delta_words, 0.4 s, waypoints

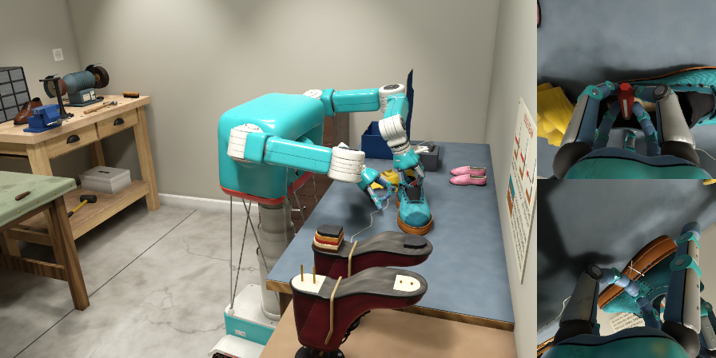R 366 643 1408, 67 65 -36, 57 -76 -31, 0, tips 0 -5 110, 86 0 117, 0 5 110, -87 0 116. L 449 584 1390, 39 92 2, 45 -18 -87, 22, tips 0 16 122, 18 0 124, 0 -19 122, -19 0 121. Base. Camera 668, -2 36 93, 100 6 0

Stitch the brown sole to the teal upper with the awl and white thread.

R open 8t500493501i506500496m500507501r494500495 L down 1 tipaway 0 close 14t500494496i496500498m500531479r529500481 B501500500
